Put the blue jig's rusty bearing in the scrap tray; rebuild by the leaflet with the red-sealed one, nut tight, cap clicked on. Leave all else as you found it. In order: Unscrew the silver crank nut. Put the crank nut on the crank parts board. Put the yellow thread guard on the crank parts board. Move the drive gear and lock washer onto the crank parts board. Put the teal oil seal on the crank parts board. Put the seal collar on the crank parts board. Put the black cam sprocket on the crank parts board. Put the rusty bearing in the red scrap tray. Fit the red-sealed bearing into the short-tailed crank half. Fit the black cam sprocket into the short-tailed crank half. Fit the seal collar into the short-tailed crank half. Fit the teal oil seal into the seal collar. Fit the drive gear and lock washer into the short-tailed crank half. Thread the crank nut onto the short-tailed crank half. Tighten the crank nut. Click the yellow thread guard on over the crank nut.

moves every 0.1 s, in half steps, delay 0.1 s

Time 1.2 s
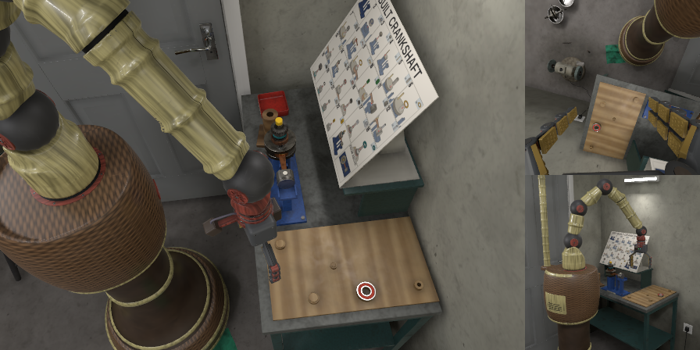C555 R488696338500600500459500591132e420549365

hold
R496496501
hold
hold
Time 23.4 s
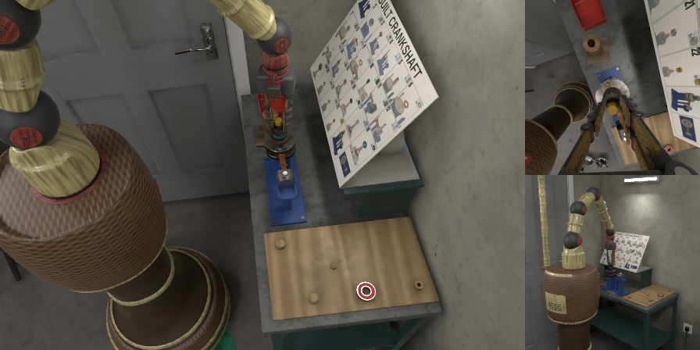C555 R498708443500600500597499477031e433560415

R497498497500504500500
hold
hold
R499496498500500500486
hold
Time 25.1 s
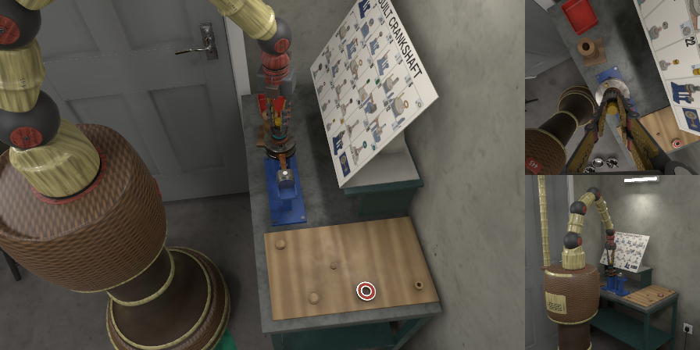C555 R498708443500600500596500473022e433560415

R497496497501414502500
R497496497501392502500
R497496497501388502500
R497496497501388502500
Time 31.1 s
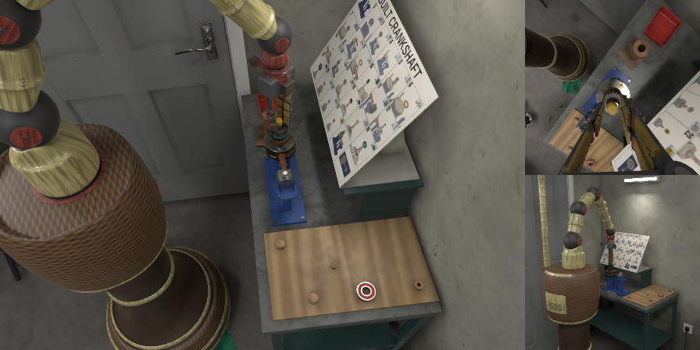C555 R498708443500600499575500566031e433560415

R499496496500612500500
R499496496499612498500
R499496498499604498500
R499496498502568499500
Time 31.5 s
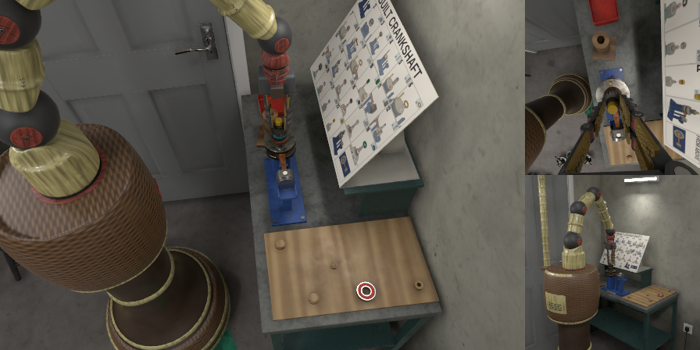C555 R498708442500600499600500492031e433560415

hold
R499496498500504500500
hold
R499498498
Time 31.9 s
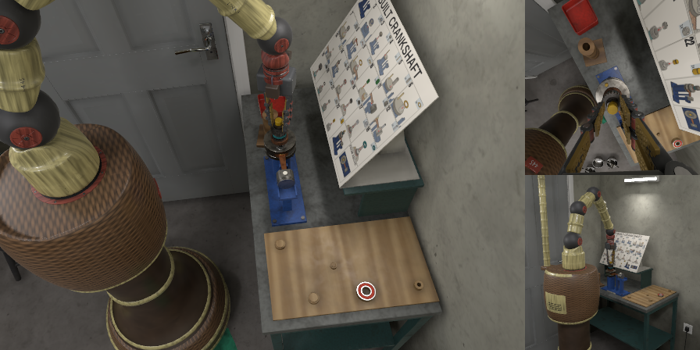C555 R498708443500600500596500472031e433560415

hold
hold
R497496497500500500486
hold
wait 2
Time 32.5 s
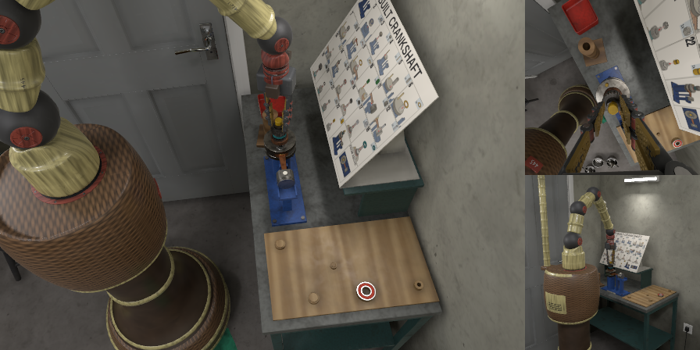C555 R498708443500600499596500472032e433560415

hold
hold
hold
hold
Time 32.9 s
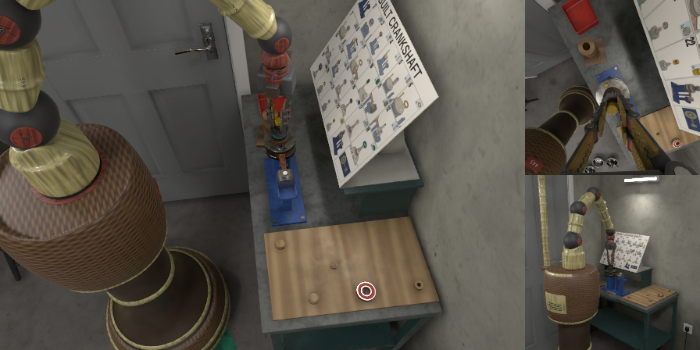C555 R498708443500600499596500472022e433560415

R497496497502476499494
R497496497502434499500
R497496497500402500500
R499496498500390500500
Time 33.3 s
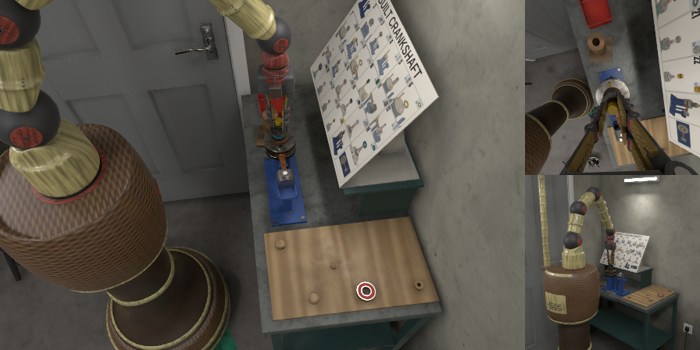C555 R498708443500600500600500502021e433560415

R500496497501388502500
R497496497501388502500
R497496497501388502500
R497496497501386502500
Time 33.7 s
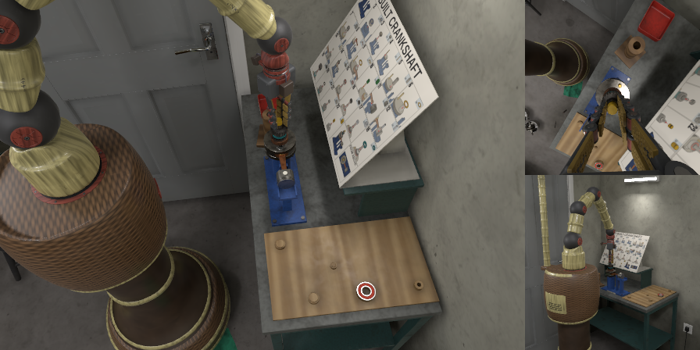C555 R498708443500600500568500573021e433560415

R497496497501386502500
R497496497501388502500
R497496497500388500500
R497496497500388500500
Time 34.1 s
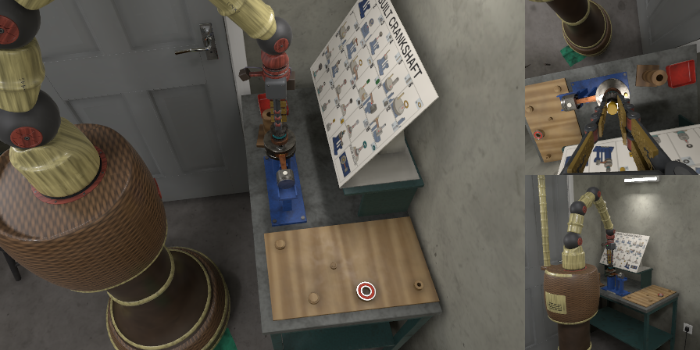C555 R498708443500600500494500600021e433560415

R497496497501388502500
R499496498501388502500
R499496498501388502500
R497496497500388500500
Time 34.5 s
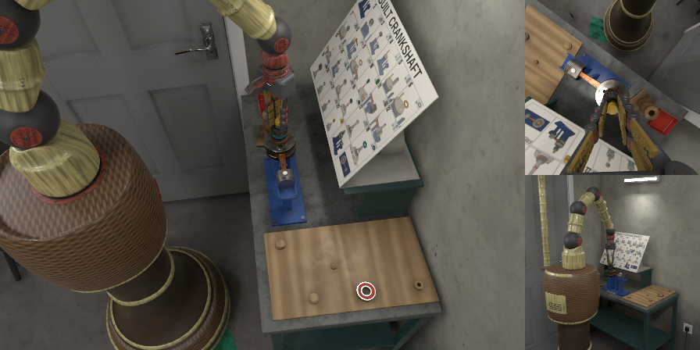C555 R498708443500600500424500565021e433560415

R497496497500388500500
R497496497501388502500
R497496497501388502500
R497496497501388502500
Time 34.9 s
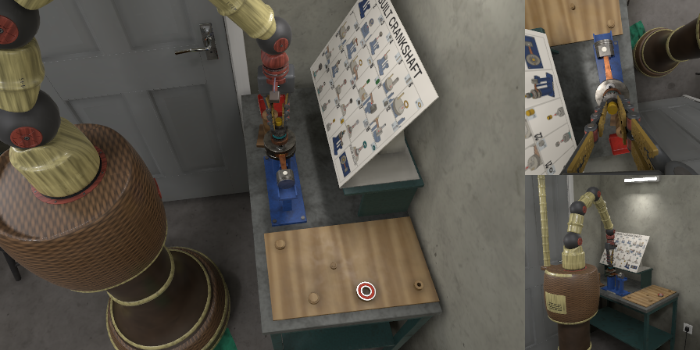C555 R498708443500600500400500490021e433560415

R497496497500388500500
R497496497500388500500
R497496497500388500500
R499496498501388502500
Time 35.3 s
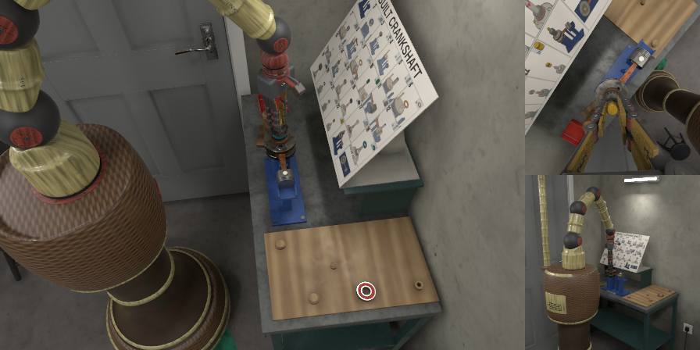C555 R498708443501600500446500416021e433560415

R499496498501388502500
R497496497501388502500
R497496497500410500500
R497496497500454500500
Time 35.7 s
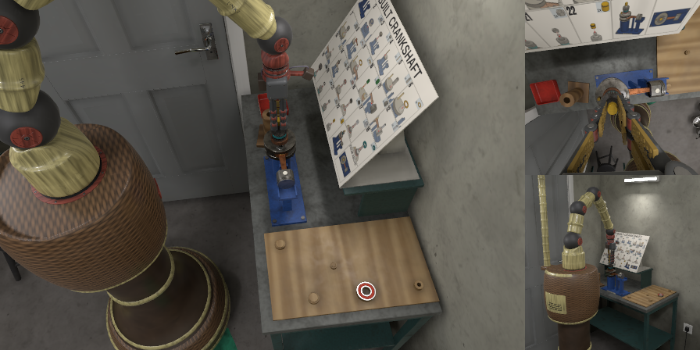C555 R498708443500600500512500401021e433560415

hold
hold
R497496497500500500510
Re518502506
hold
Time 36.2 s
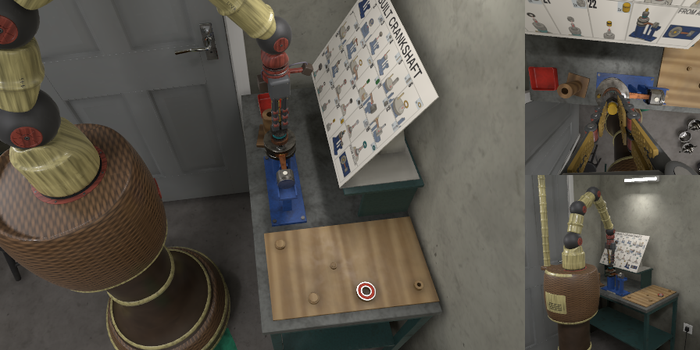C555 R498708443501600500524500403021e433560415

hold
hold
hold
R500498497500508500500
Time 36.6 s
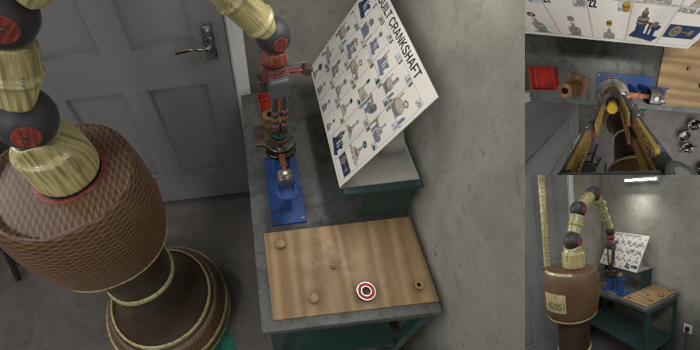C555 R497708442500600500524500403032e433560415

R500498497500544500500
R499498498500584500500
R499496498500608500500
R499496498500612500500
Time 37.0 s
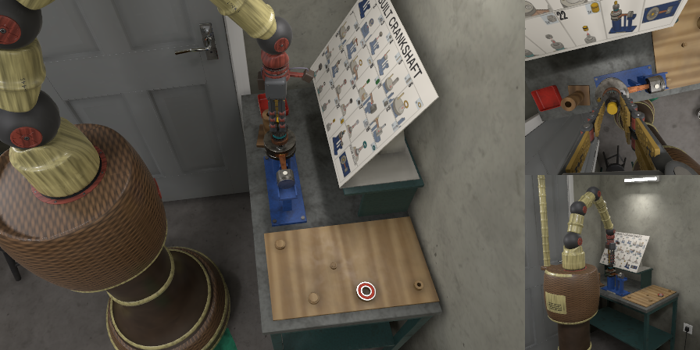C555 R498708443500600500474500404031e433560415

R500496497499612498500
R497498497499612498500
R497498497499612498500
R497498497500612500500
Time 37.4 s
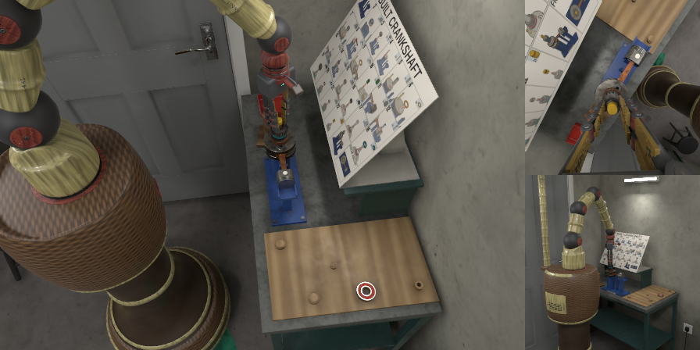C555 R498708443500600499417500444031e433560415

R500496497500612500500
R500496497500612500500
R499496498499612498500
R497498497499612498500
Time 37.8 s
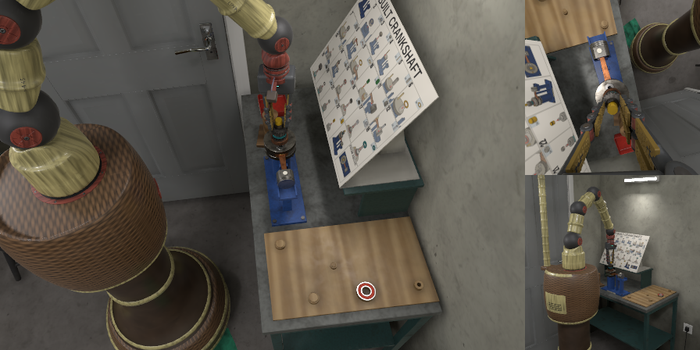C555 R498708443500600500402500520031e433560415

R497498497500612500500
R497496497500612500500
R499496498499612498500
R499496498499612498500
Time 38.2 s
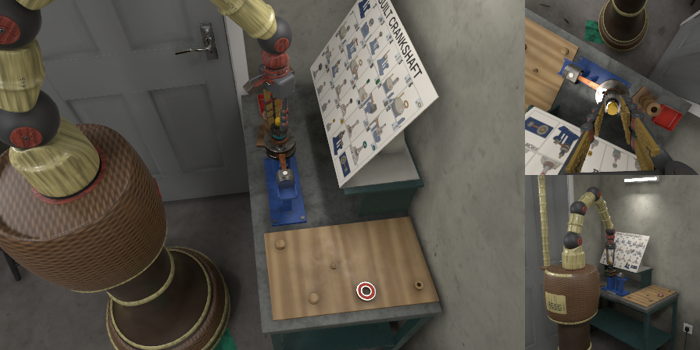C555 R498708443500600499456501590031e433560415

R499496498502612499500
R499496496502612499500
R499498496500612500500
R500496497500612500500
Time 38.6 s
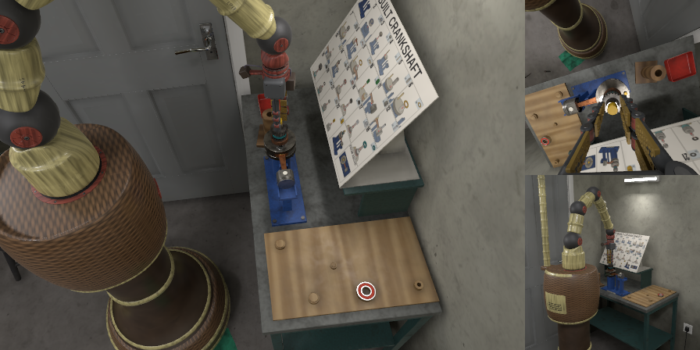C555 R498708442500600500524500597031e433560415

R499496498500612500500
R497496497499612498500
R497498497499612498500
R499496498500612500500
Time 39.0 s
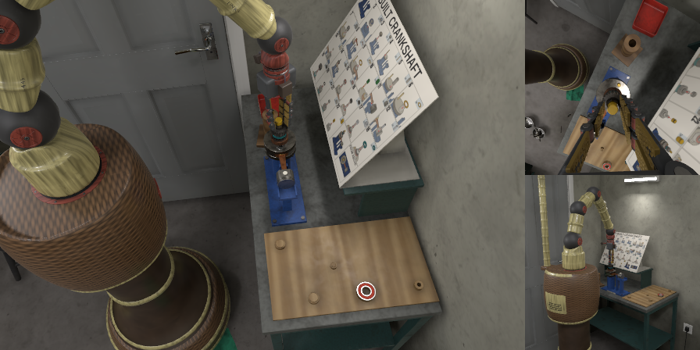C555 R498708442500600499591500541031e433560415

R499496498500612500500
R500496497500604500500
R497498497499568498500
hold
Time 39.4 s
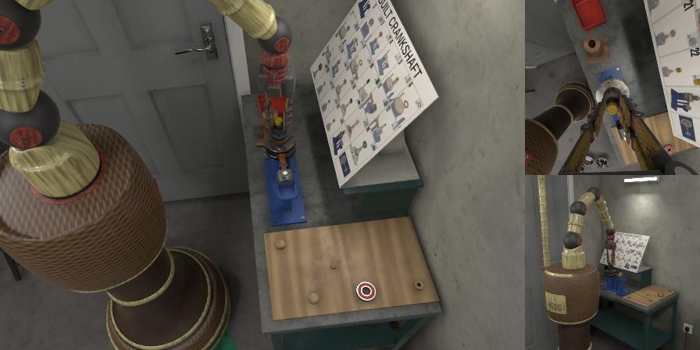C555 R498708442500600500597500477031e433560415

hold
hold
R500496497502500499486
hold
hold
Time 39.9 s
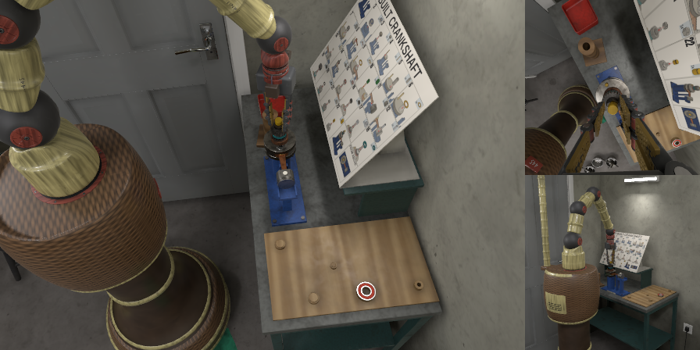C555 R498708443500600500596499472032e433560415

hold
hold
hold
hold
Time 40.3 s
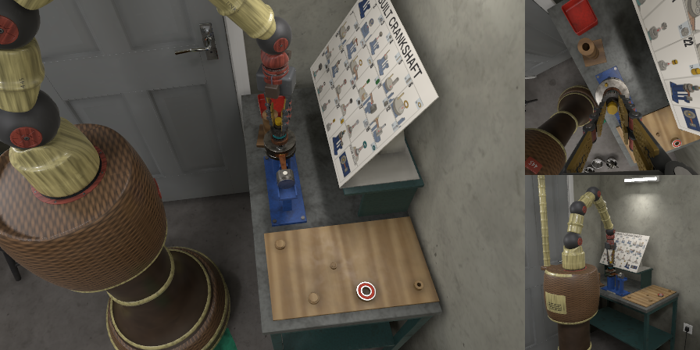C555 R498708442501600500596499472022e433560415

hold
R499496498500500500494
hold
R499496498501476502500
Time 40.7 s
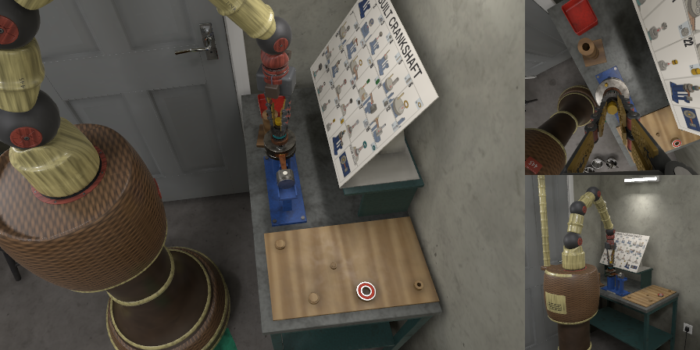C555 R498708442501600500596499472021e433560415

R499496498501434502500
R497496497500400500500
R497496497500388500500
R497496497501388502500
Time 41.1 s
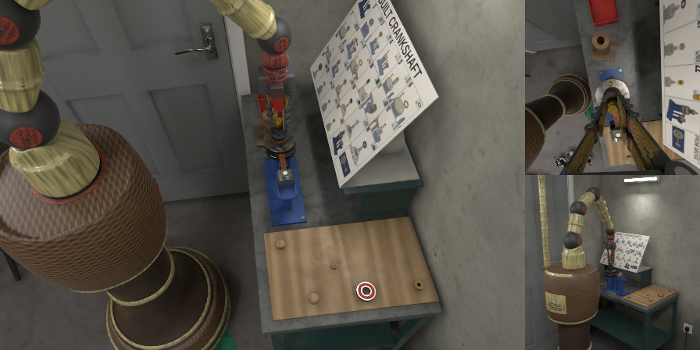C555 R498708442501600500599499512021e433560415

R499496498500388503500
R497496497500386503500
R497496497500386500500
R497496497501388502500
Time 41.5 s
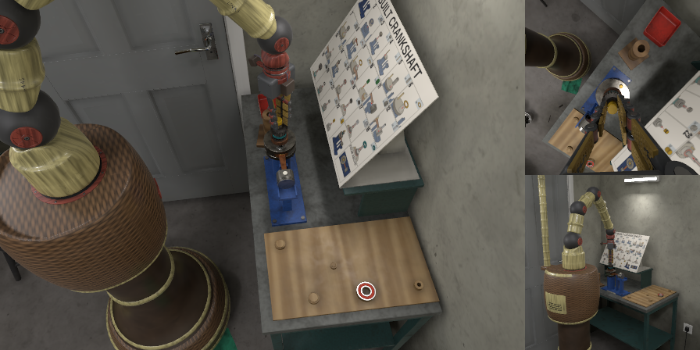C555 R498708443500600500551500586021e433560415

R497496497501388502500
R497496497501388502500
R497496497500386500500
R497496497500386500500
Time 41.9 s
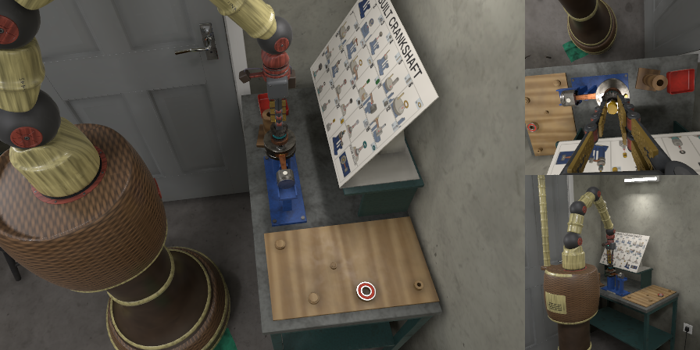C555 R498708443500600500483500599021e433560415

R497496497501388502500
R497496497501388502500
R497496497501386502500
R497496497500386500500
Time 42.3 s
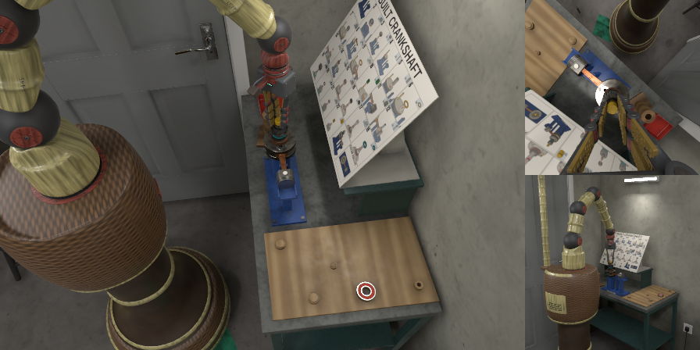C555 R498708443500600500412500547021e433560415

R497496497500388500500
R497496497500388500500
R499496496501388502500
R499496496500386503500
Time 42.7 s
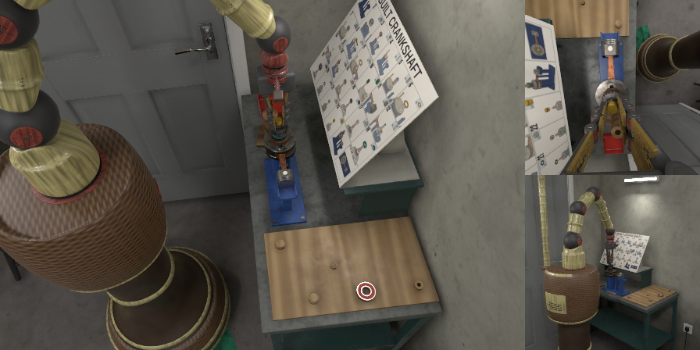C555 R498708443501600500402501478021e432560415

R499496496500386500500
R497496497500388500500
R497496497500388500500
R499496498500412500500
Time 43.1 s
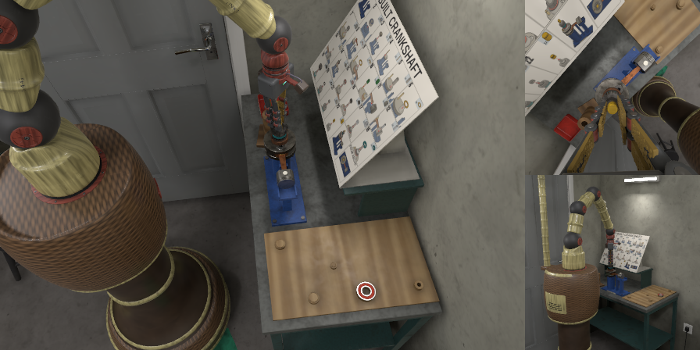C555 R498707443500600500457500410021e432560415

R500494497500454500500
R500492497
hold
hold
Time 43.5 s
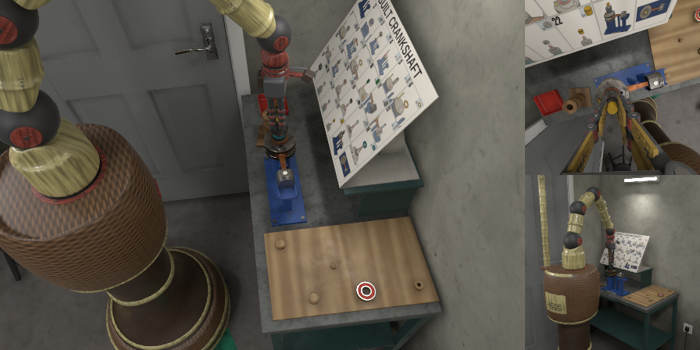C555 R498707443500600499486499401021e432560415

hold
R499474498
R499454496
R502448480500506500500
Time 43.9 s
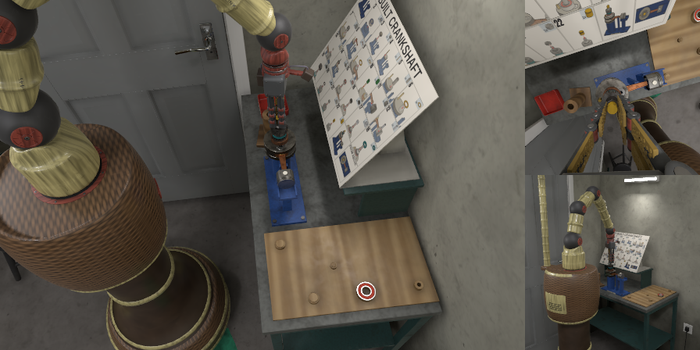C555 R498704443501600500486500401021e432559414

R504462461501516502500
R516478431501526502500
R527492406500532500500
R537504393500536500500
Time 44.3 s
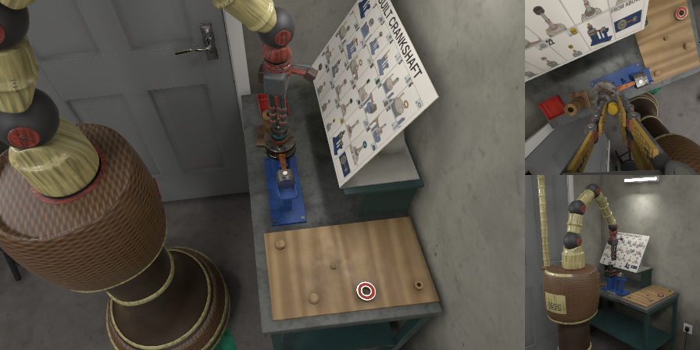C555 R500698433500600500473500404021e429555409

R541516392499538498500
R546528395497540500500
R549538398497540500500
R552548406499540498500
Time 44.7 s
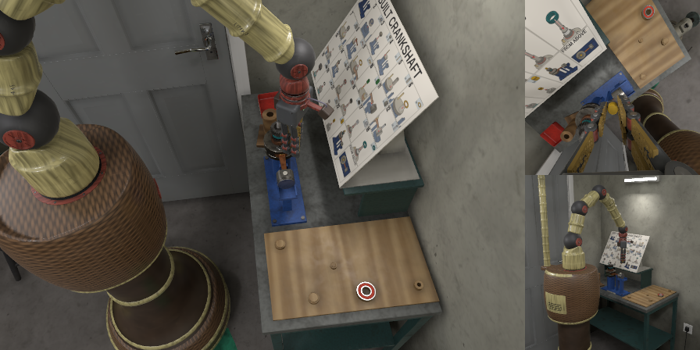C555 R509702411499600500448500415021e435557399

R555556412499540498500
R554564420499538498500
R553572429499538498500
R549582437497540497500
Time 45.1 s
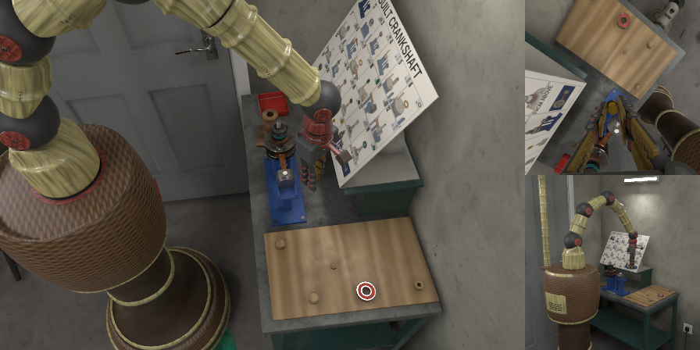C555 R522717391499600501424500435021e450571389

R548590445497540497500
R541598456497540497500
R536604465499540498500
R528610474499540498500
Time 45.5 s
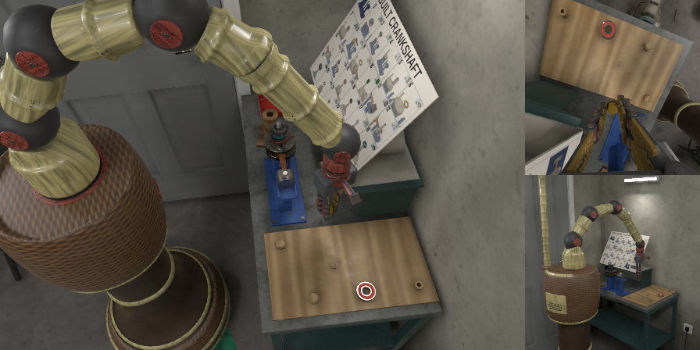C555 R532737381499600500408499460021e462589383

R522610482497538497500
R511604491497536497500
R506592498499530496500
R501568502500518497500
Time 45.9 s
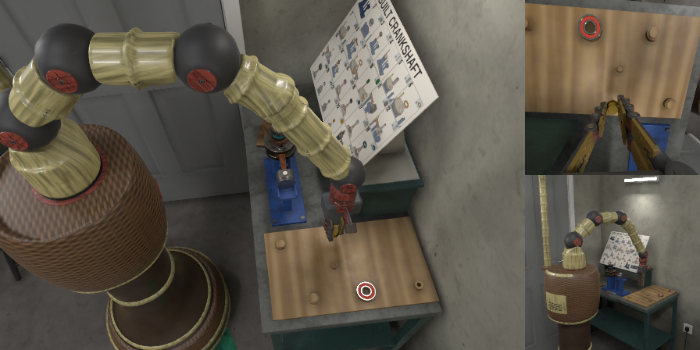C555 R535757378499600500402499482021e469603382

R498546501
R497528503
R497520503
hold
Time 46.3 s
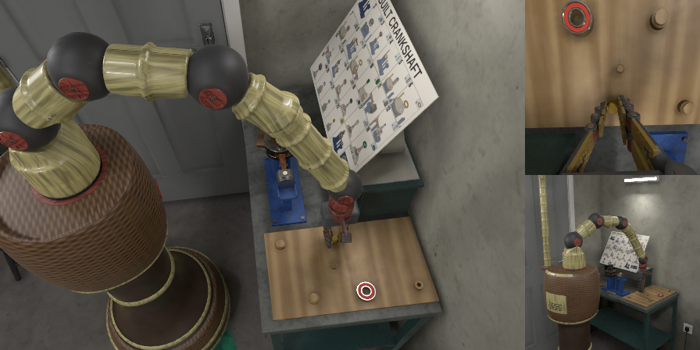C555 R535767378500600500401500487021e471613381

hold
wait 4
R497496503
R497496505
hold
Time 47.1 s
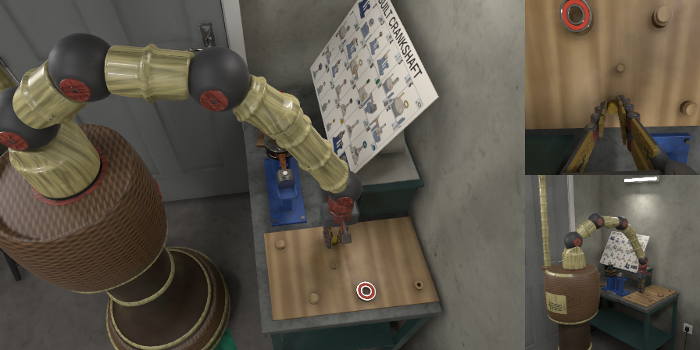C555 R535768378500600500401500487021e472614382

hold
hold
R497496500500502500510
hold
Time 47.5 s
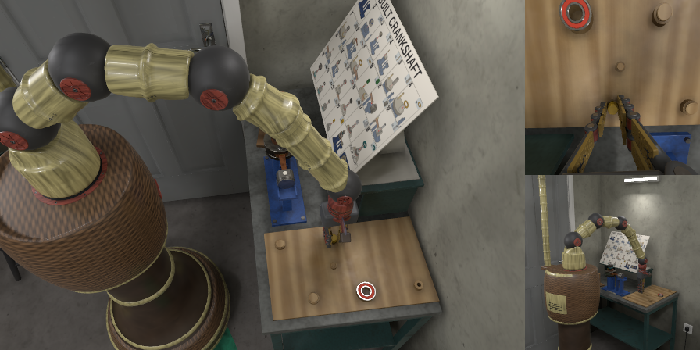C555 R535768379500600500401500487021e472614382

hold
hold
hold
hold
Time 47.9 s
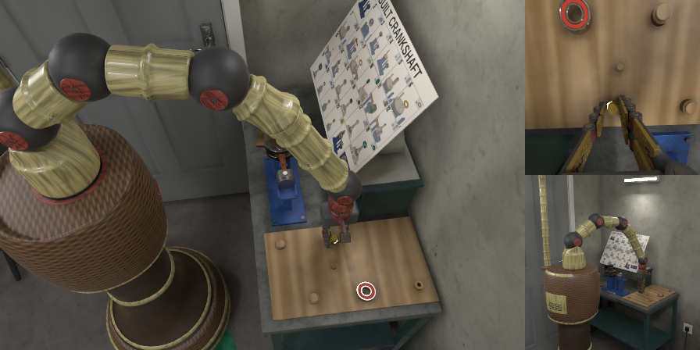C555 R535768378500600500401500488032e472614382

hold
hold
R498490501
R498478501
R498476501
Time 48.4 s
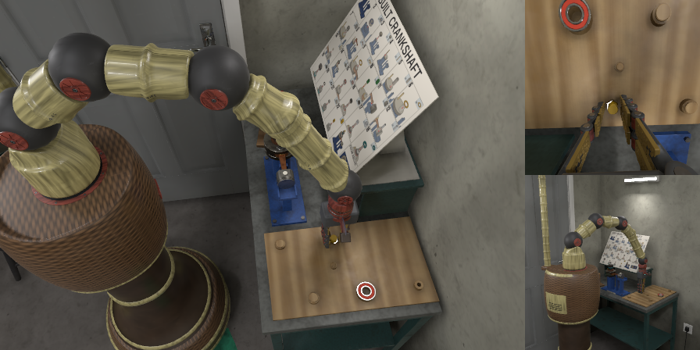C555 R536766378500600500401500488031e471613382

R496484501
hold
hold
hold
R497496500500500500483
